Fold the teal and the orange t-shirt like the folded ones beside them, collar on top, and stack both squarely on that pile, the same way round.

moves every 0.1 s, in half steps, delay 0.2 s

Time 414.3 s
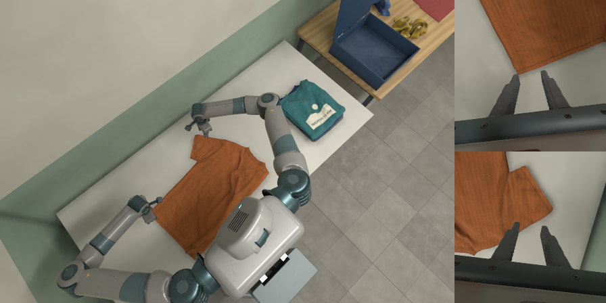C570 R459871414500600502439498579044e543779403 L397871300499600501557502418045e363773229

R454480521497470499500 L475480516499470498500
R468486513500478500500 L481486511500478500500e498490508
R480490509500486500500 L489490506500486500500
L495494503500492500500
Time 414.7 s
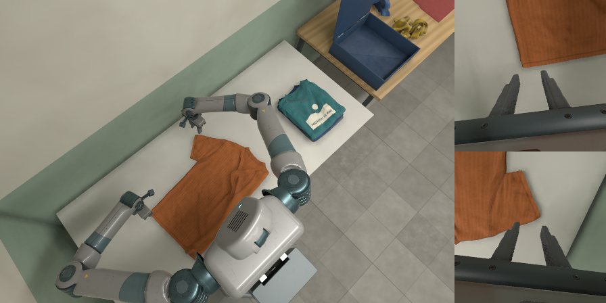C570 R450868418500600500424500565044e532777402 L391868303500600500572500431045e363772229

hold
hold
hold
hold
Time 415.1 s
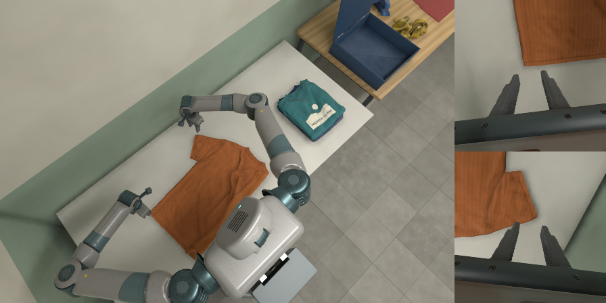C570 R448867419500600500421500562044e529777402 L390867304500600500575500434045e362771229

hold
hold
L504496500
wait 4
R501500497 L501502497
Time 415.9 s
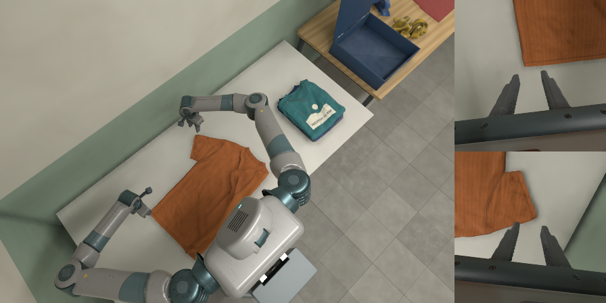C570 R448867419500600500421500562044e529777402 L390867304500600500575500434045e362771229

R501512497e492514498 L501512497e502516504
R501528497e492532498 L501530497e502532504
R502546499e492548498 L502548499e500548504
R502560499e491560496 L502562499e503560505
R502564499e491562496 L502564499e503562505
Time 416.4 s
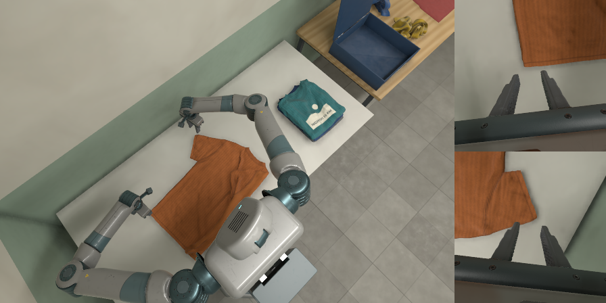C570 R448869419500600500421500562044e529778401 L390869304500600500575500434045e362773229

R502560499e494560497 L502558499e502560504
R502556499e494560497 L502554499e500558504
R502554499e495560498 L504554498e500558504
R502554499e495562498 L502556499e500560504
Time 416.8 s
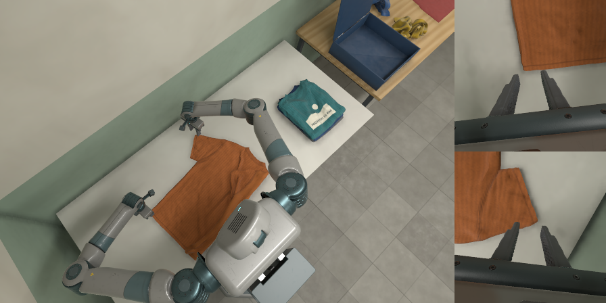C570 R448881419500600500421500562044e528788401 L390881304500600500575500434045e362782229

R502556499e494562497 L502558499e502562504
R502554499e495558498 L502554499e502558504
R504544498e496552500 L502544499e499552503
R504526498e496536500 L502526499
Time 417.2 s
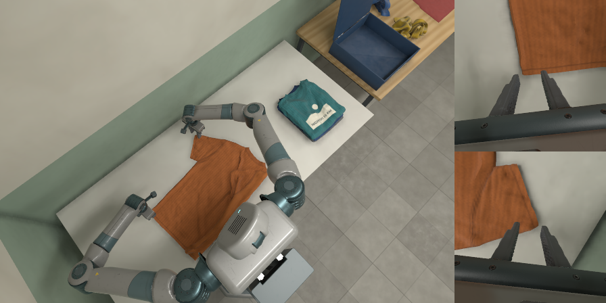C570 R448890419500600500421500562044e528797401 L390890304500600500575500434045e362792230

hold
hold
hold
R505516502500494500497 L505516502500500500497
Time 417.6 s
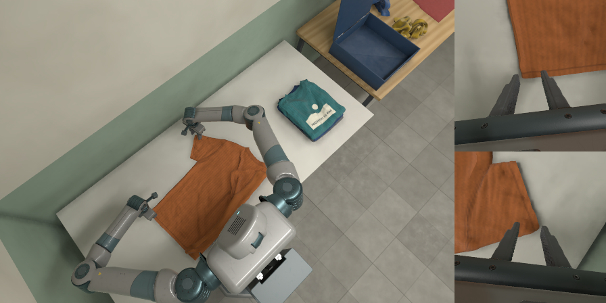C570 R448895419500600500421500562044e529804402 L390894304500600500575500434045e362798229

R509534504500490500496 L509534504500500500495
R516546507500486500500 L512548505
R516548507500486500500 L510548506
R512534505500488500500 L507534505
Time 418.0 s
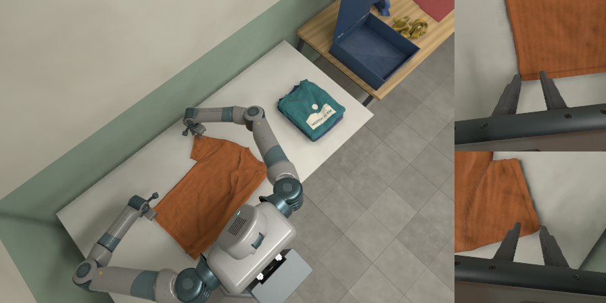C570 R449898419500600500419500559040e529805401 L391898305500600500575500434040e363799230

R508518502
L503506501
hold
hold
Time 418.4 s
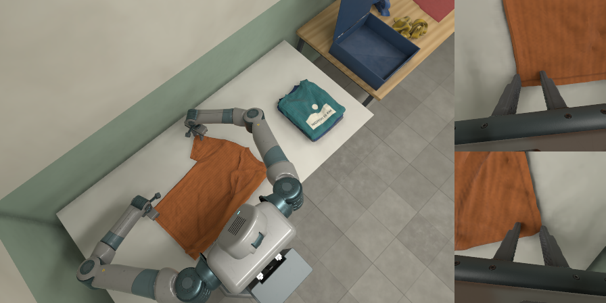C570 R450903421500600500416500554040e529808400 L392903306500600500575499434040e364803232

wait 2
R501500497 L502500499
R501504497 L502504499
R501510497 L502506499
R502512499
R502510499
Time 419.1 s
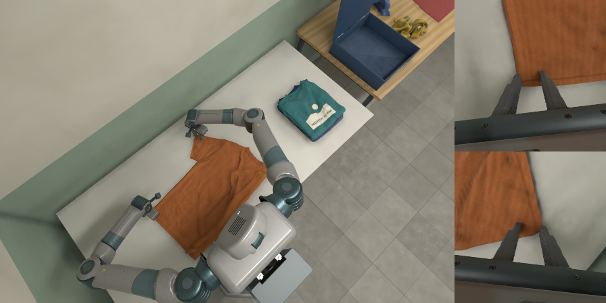C570 R451904421500600500416500554040e529808400 L392904306500600500575500434040e364803232

R502508499
R502506499 L504500498
L502502499
R502504499
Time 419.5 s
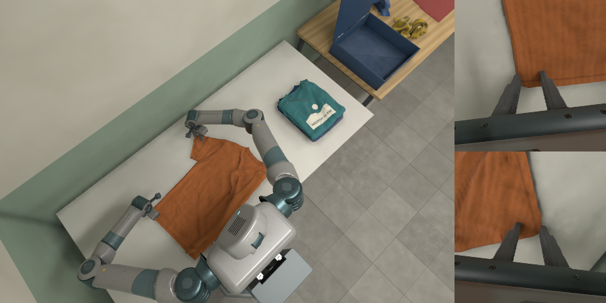C570 R451905421500600500416500554040e528809399 L392904306500600500575500434040e364804232

hold
L502500499
L502500499
hold
